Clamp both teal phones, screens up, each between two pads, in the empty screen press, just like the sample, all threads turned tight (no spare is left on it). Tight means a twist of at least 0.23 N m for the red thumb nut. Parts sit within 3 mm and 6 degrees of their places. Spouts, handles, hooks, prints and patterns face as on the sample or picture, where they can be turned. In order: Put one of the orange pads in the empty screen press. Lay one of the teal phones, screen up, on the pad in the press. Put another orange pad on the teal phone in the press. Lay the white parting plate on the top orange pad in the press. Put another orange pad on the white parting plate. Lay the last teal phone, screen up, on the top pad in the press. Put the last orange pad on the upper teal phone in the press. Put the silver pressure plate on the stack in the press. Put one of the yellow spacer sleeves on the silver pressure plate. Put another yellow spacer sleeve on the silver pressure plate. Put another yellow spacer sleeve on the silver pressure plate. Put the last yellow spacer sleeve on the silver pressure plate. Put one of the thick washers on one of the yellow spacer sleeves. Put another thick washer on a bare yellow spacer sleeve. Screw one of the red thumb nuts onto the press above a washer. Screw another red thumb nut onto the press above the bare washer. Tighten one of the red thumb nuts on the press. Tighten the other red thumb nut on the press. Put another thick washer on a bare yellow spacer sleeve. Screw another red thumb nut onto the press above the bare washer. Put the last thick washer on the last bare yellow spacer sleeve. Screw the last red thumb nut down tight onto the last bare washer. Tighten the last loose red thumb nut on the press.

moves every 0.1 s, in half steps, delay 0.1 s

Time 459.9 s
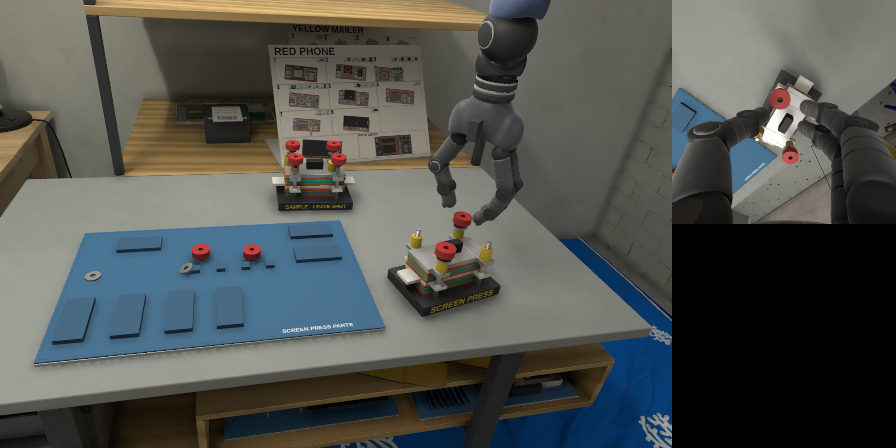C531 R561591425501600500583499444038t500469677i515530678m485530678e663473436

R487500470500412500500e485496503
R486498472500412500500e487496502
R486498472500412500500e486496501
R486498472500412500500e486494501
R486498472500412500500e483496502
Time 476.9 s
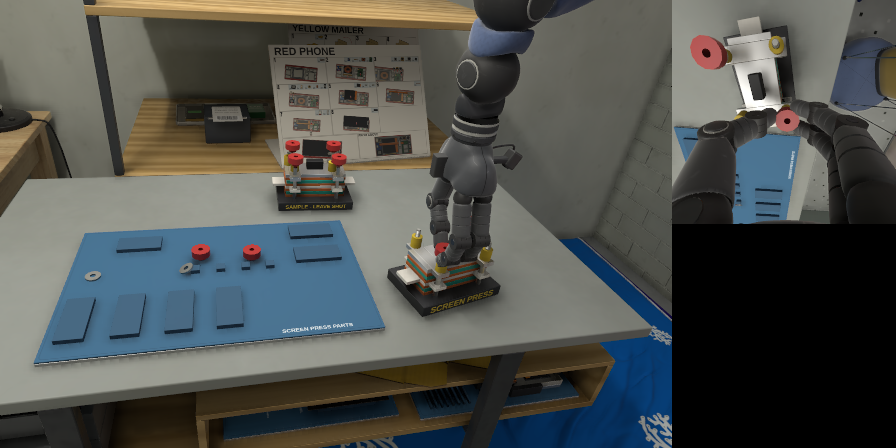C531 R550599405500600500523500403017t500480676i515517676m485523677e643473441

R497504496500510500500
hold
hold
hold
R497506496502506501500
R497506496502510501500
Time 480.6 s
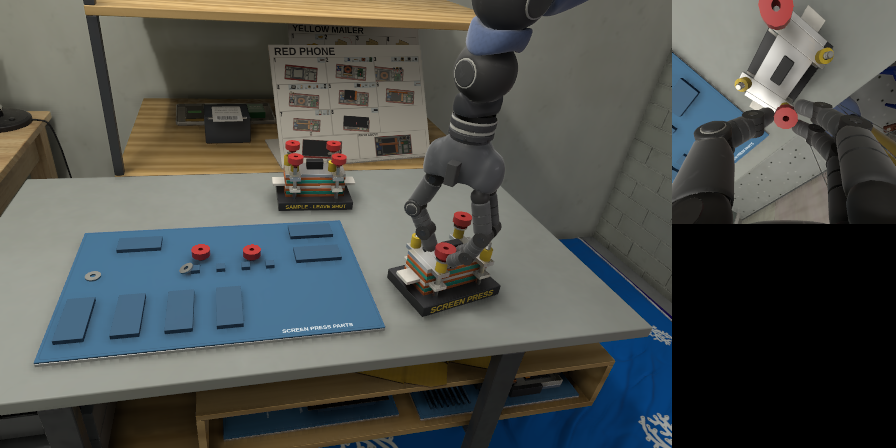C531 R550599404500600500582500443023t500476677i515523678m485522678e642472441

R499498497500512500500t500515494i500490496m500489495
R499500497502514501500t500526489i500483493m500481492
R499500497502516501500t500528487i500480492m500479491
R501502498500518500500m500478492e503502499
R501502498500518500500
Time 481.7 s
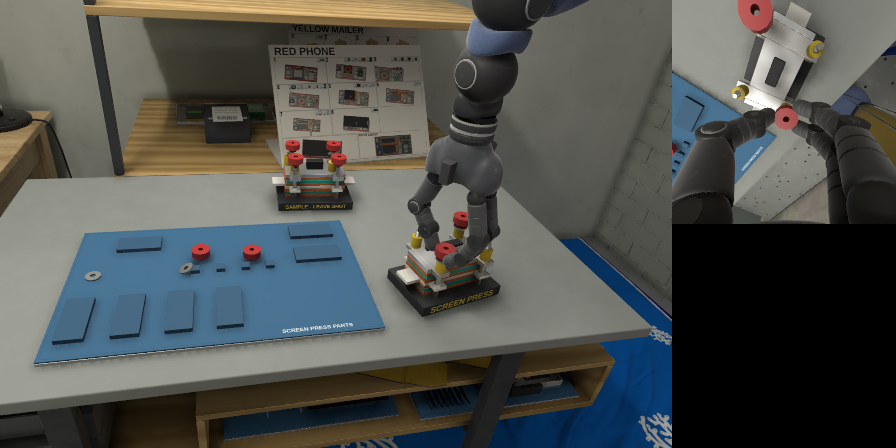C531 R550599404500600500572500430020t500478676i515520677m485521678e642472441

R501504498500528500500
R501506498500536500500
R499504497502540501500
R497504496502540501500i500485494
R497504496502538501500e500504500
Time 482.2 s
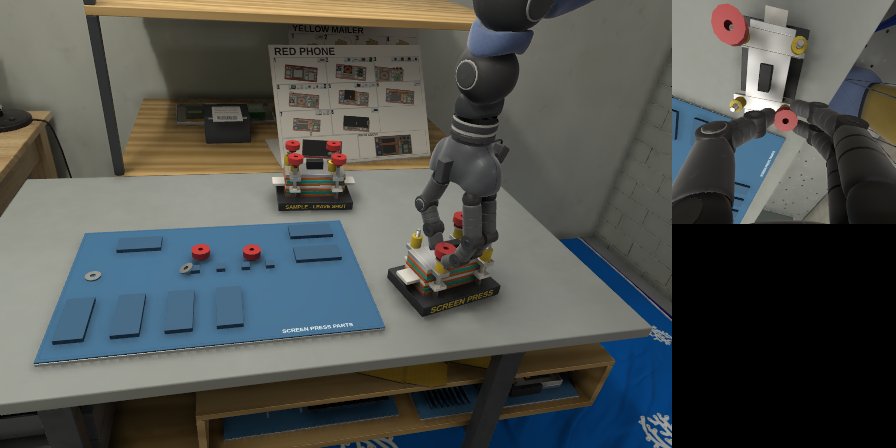C531 R550599404500600500551500414018t500479675i515517676m485522678e643474441

R497502496500538500500i500488495m500475490
R497502496500540500500
R497502496502540501500
R497500496502540501500
R497500496502538501500
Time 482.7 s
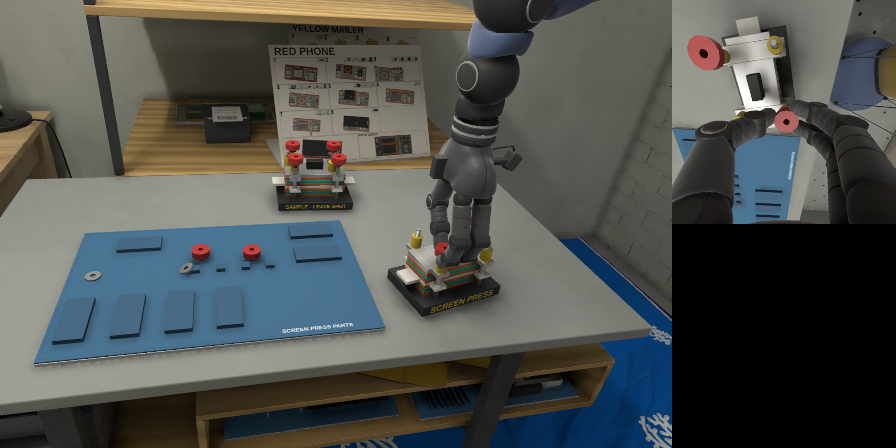C531 R551600405500600500520500402017t500479675i515515675m485522678e643474441

R497498496500488500500i500490497
Ri500492498m500473489
hold
hold
hold
hold
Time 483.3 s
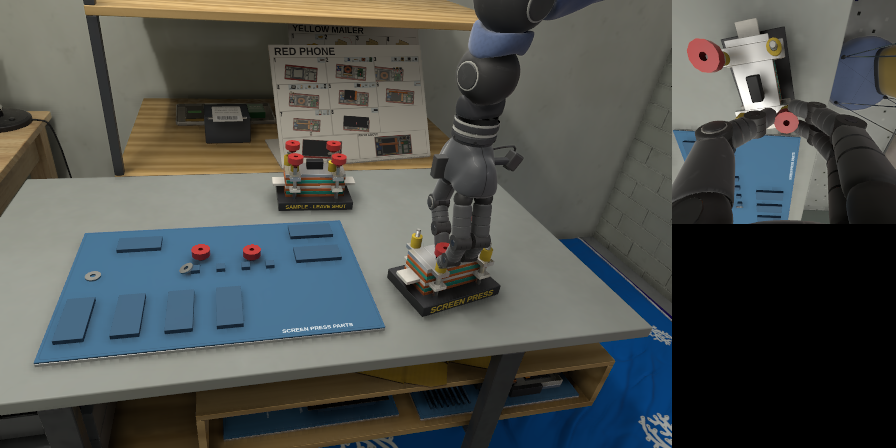C531 R551600405501600500522499402017t500479675i515514675m485523678e643475441

R496500495502502501500
R496502495502508501500e500500500
R497504496500512500500
R497504496500512500500
R496502495502512501500
R495504497502512501500
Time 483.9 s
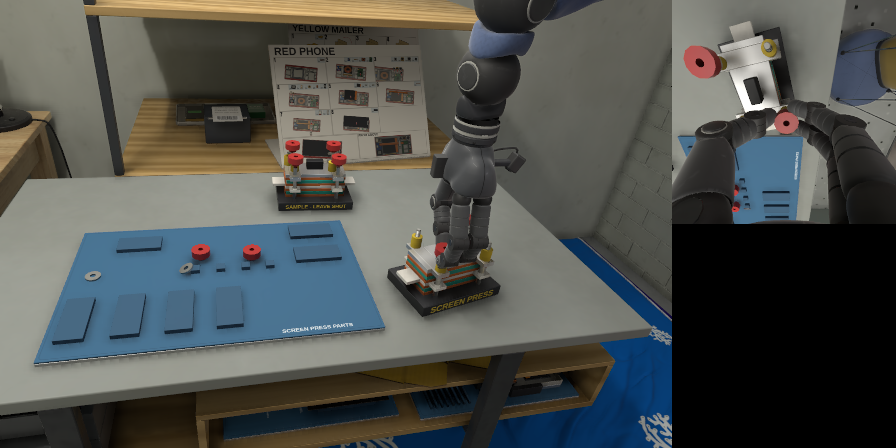C531 R551600405501600499515499401016t500479675i515514675m485523678e644475441

R495504497500510500500i500494498m500472488
R495502497500508500500
hold
hold
hold
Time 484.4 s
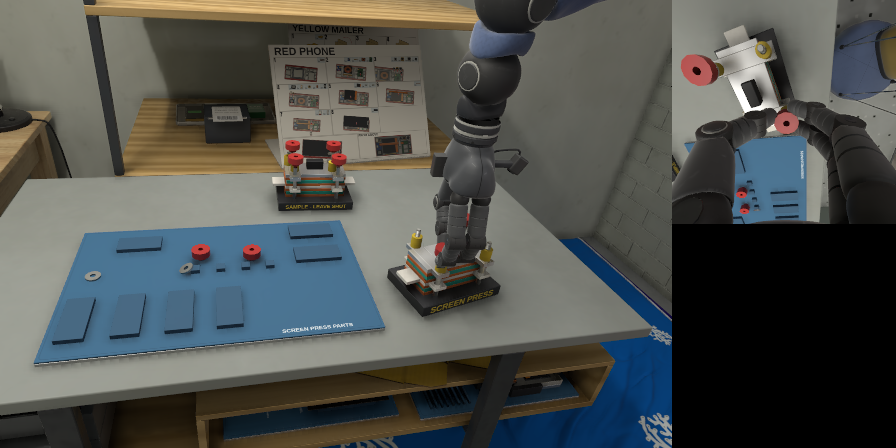C531 R551600405500600499507499400016t500480675i515513675m485523678e644475441

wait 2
R495500497503500499500t500513495i500497499m500485495
R495496497t500501500i500499500m500499500
R495492497502498501500t500499500i500501500m500501500
R495490497502494501500t500498500i500503500m500502500
R495492497500484500500t500497500i500504500m500503500
R495494497500466500500t500495500i500509501m500504500
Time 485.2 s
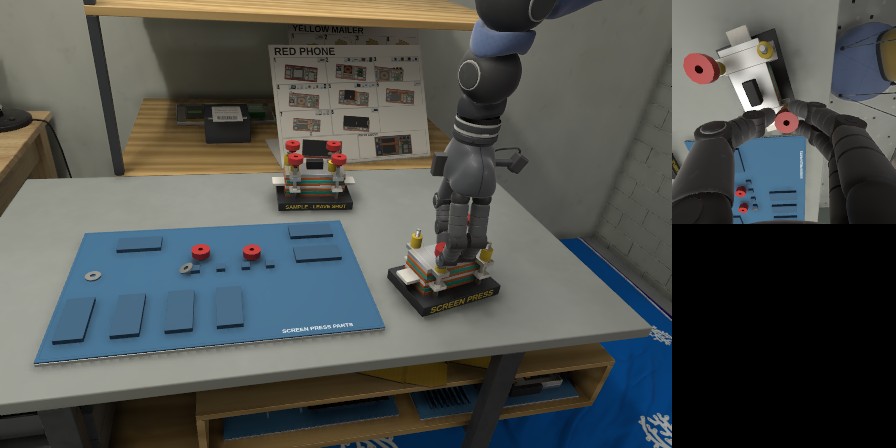C531 R551599405501600500510500400021t500477676i515515676m485526678e644475441

R495496497500438500500t500494500i500511501m500503499e504496497
R496496495500414500500i500512502m500501500
R496496495500404500500t500498501i500506502
R497496496500408500500i500502501m500499500e503498499
R499498497502442501500
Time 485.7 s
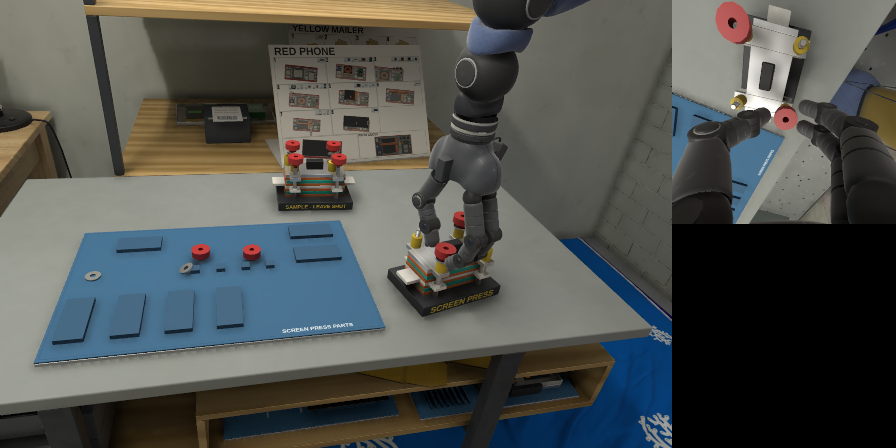C531 R550599404501600500563499422036t500471676i515529678m485529678e643474441

R499498497502478501500i500499500
hold
hold
Rt500505500i500496500m500496500
R500496496i500495500m500495500
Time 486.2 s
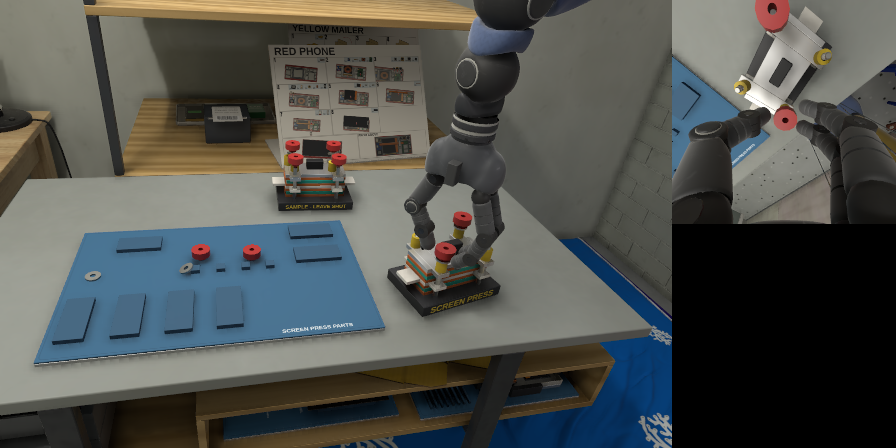C531 R550599404500600500581500442035t500471677i515528678m485528678e642473441

R498496495t500505500i500495500m500495500
R497496496500502500500t500505500i500495500m500495500
Rt500500499i500495500m500495500
R500498496500504500500i500495500m500499500
R502498497500508500500t500507498i500497499m500496499
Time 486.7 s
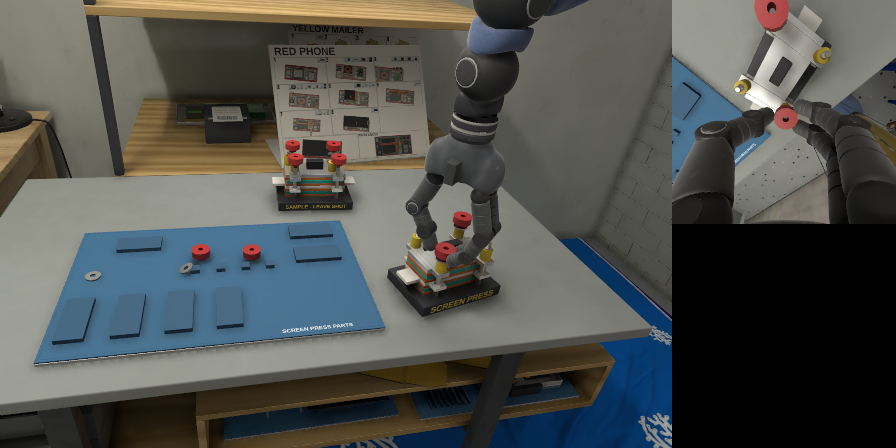C531 R550598404500600500580500441024t500475677i515521678m485522678e642473441

R499498497500512500500t500519494i500490496m500489496
R499498497500514500500t500524491i500487494m500485494
R499500497500516500500t500523491i500486495m500484494
R502502497500518500500t500525490i500484494m500482493
R500504496500516500500t500527488i500482493m500479492
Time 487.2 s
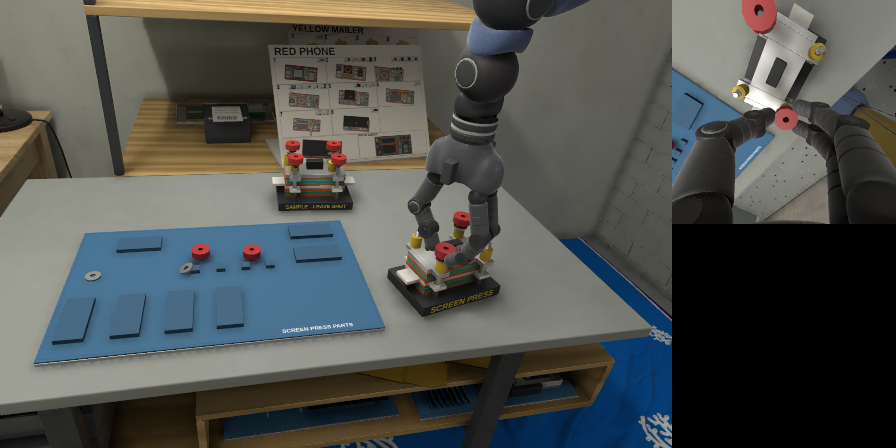C531 R550599404500600500573500432020t500478676i515519677m485521678e643473441

R500504496501510498500t500528487i500482492m500478491
Ri500482493
R500502496500502500500i500483493
hold
hold
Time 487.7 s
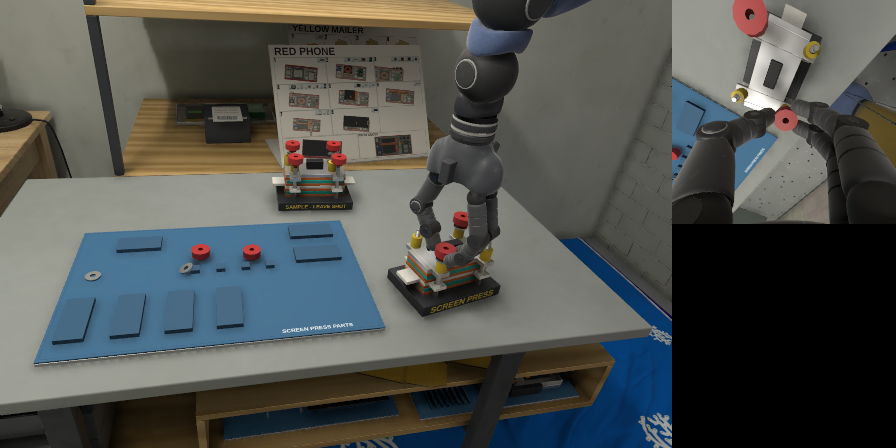C531 R550599404500600500569500427019t500478676i515518677m485521678e642474441

R498502495500506500500
R498504495500514500500
R498504495500526500500e500504500
R498504495502534501500
R497504496502538501500i500486495m500477491
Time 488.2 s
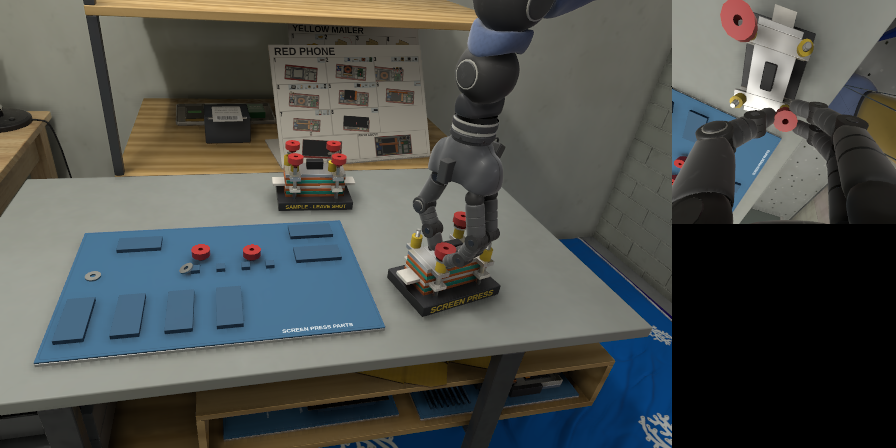C531 R550599405500600499559499419018t500479676i515516676m485522677e643474441

R497504496500536500500
R497502496500528500500
R497502496500520500500
R499498497500500500500
hold
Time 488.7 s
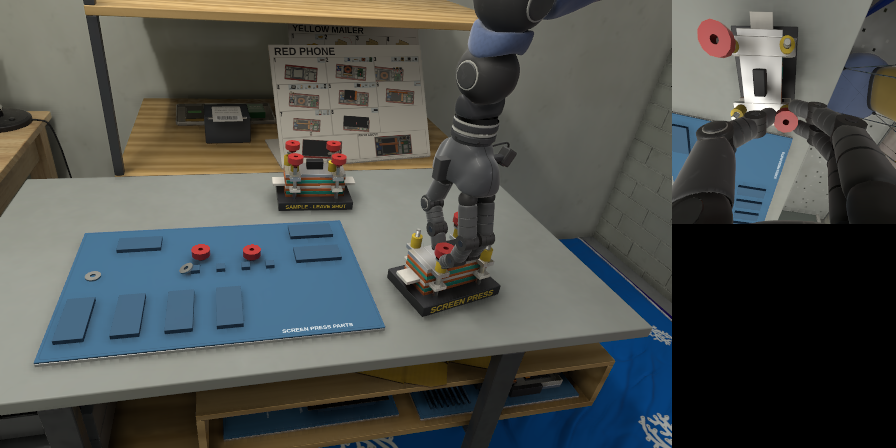C531 R551599405500600499539499408017t500479676i515515676m485523677e643475441

Ri500488495m500475490
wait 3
R499502497500502500500
R499502497500508500500
R499504497502512501500
R499504497502514501500
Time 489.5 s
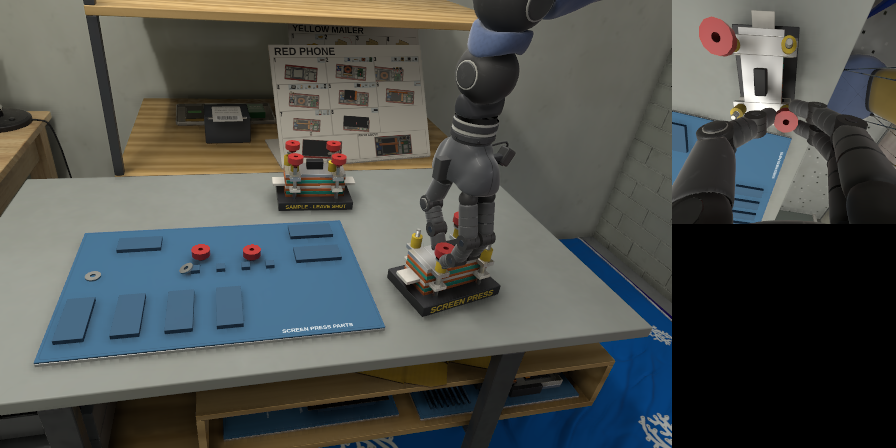C531 R551599405500600499540499408017t500480676i515515676m485523678e644475441

R499504497500514500500i500489497
R499504497501514498500
R499504497501512498500
R499504497500508500500
hold
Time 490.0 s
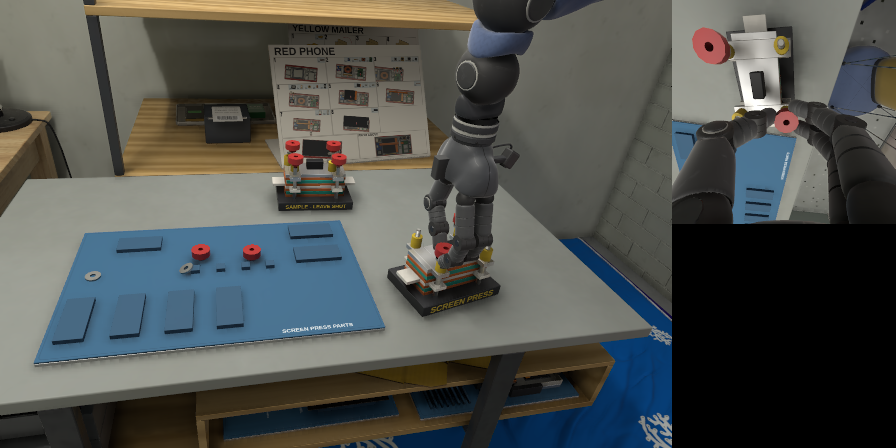C531 R551600405501600499531499405017t500480676i515515676m485523678e643475442

hold
R500504496502506501500
hold
R499506497500510500500
R499506497501514498500
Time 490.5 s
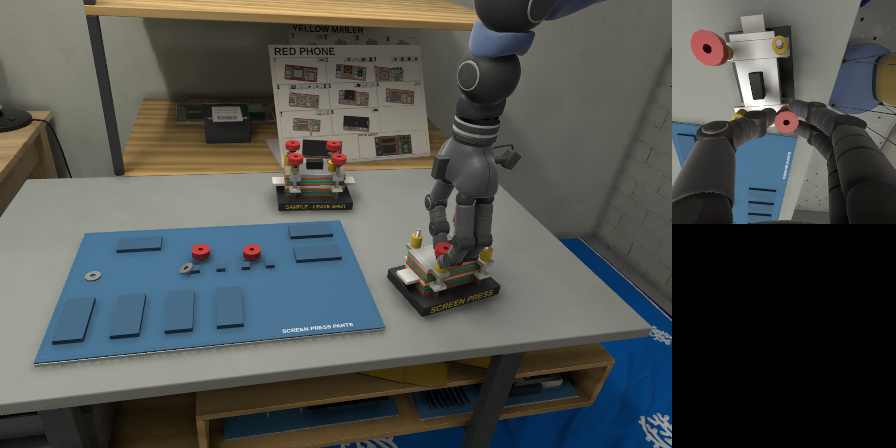C531 R551600405500600499529499404017t500480676i515515676m485523678e644476442

R500506496501514498500m500474489
hold
hold
Ri500491497m500473489
hold
hold
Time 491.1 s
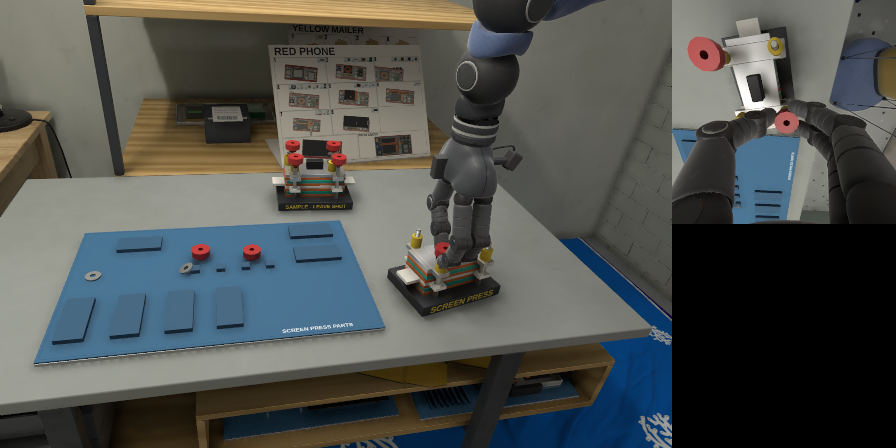C531 R551600405501600499523499403017t500480676i515514676m485523677e644476442

R497502496t500514495i500496499m500486496e506502501
R497500496t500501500i500499500m500499500e504500500
R497496496502500501500t500498500i500501500m500501500e507500499
R497494496502496501500t500497500i500503500m500502500e507502499
R497494496500484500500t500497500i500504500m500503500e507500499
R497494496500470500500t500495500i500509501m500505500
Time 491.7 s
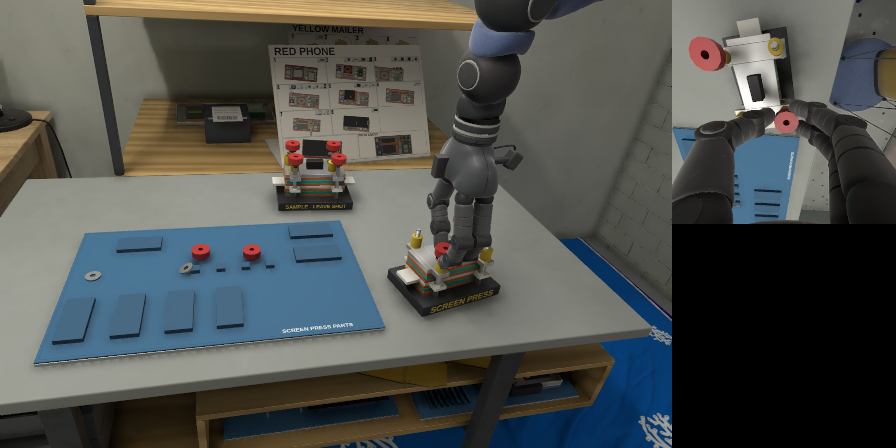C531 R551599405500600500524500403022t500476676i515516676m485525678e644475441

R497496496500450500500i500511501
R497498496500434500500t500497500i500510501m500501500e504502500
R497498496500426500500t500498500i500505501m500499500
R497498496500432500500i500501501
R499498497500456500500
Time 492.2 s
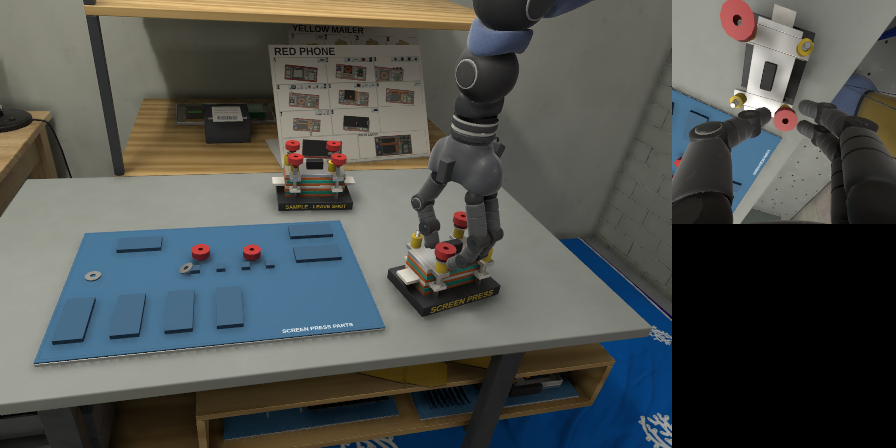C531 R550599404501600499566499425035t500471676i515528677m485529678e643474441

Re505498498
hold
hold
R498496495t500504500i500496500m500496500
Ri500495500m500495500
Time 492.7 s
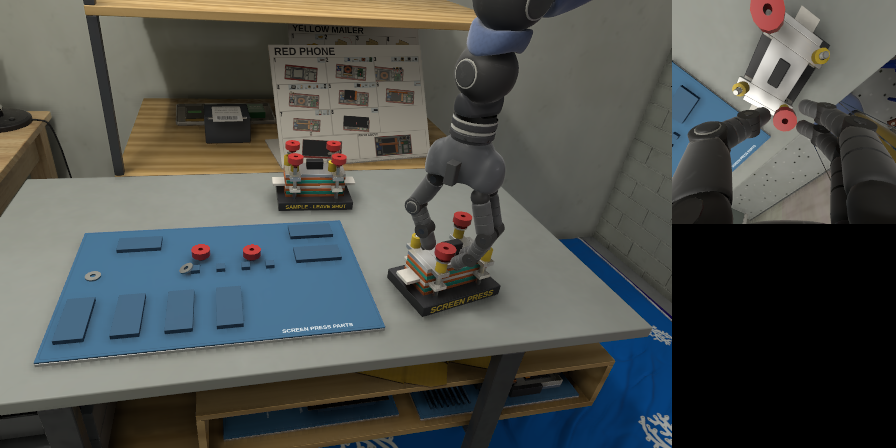C531 R550599404501600499579499439035t500471676i515528678m485528678e643473441

Rt500505500i500495500m500495500
R499496497t500504500i500495500m500495500
R499496497500502500500t500499500i500495500m500495500
Rt500499500i500495500m500495500
R499498497502508501500i500495500m500500499
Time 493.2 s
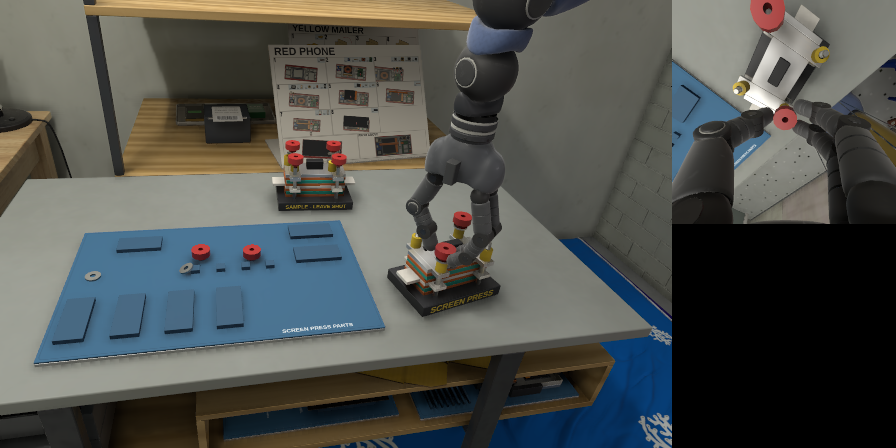C531 R550599404501600499579499439025t500475677i515521678m485522678e643473441

R499498497502512501500t500506498i500496498m500496498
R499500497500516500500t500517494i500489495m500487495
R498502499500516500500t500526489i500482492m500480493
R499502497500518500500t500520493i500486495m500484495
R497502496500516500500t500521491i500485494m500482493
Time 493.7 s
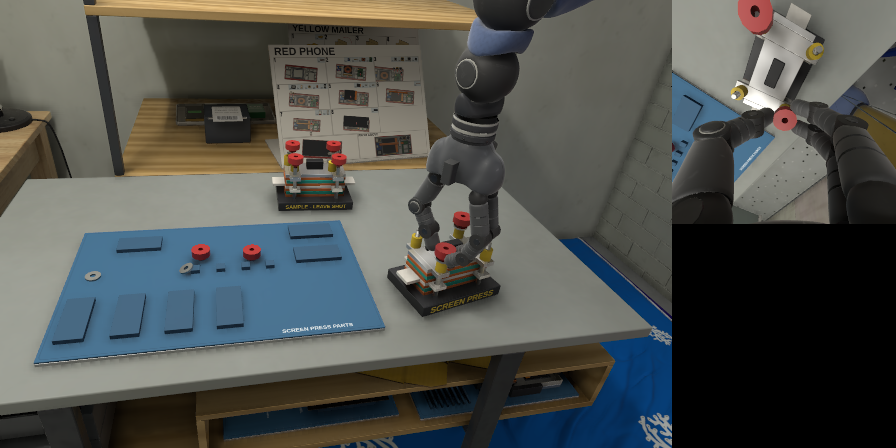C531 R550599404500600499572499431020t500477676i515518677m485521677e643474441

R497502496500510500500t500523490i500483493m500479492
R497502496t500526488i500481492m500477491
Ri500482493
Rt500525489
R497502496502502501500
R497502496502508501500
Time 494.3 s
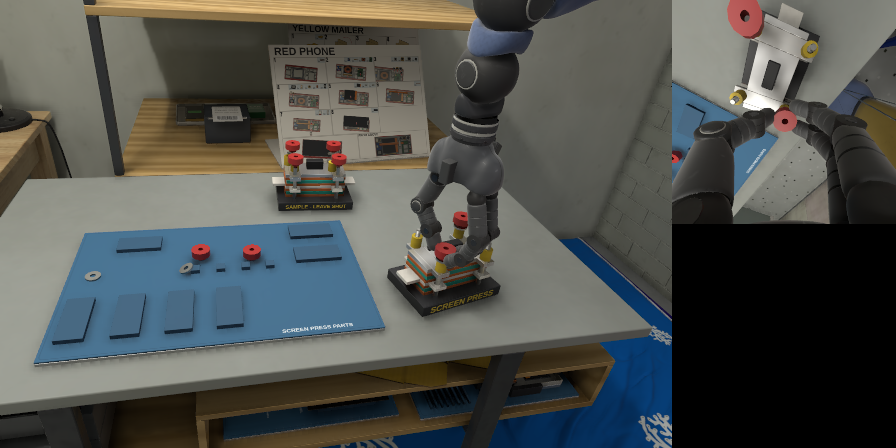C531 R550599404500600499567499425018t500478675i515516677m485521677e643475441

R497504496500514500500
R497504496500524500500
R497504496500534500500e500506500
R497504496502538501500
R495504497502538501500i500486494m500475490
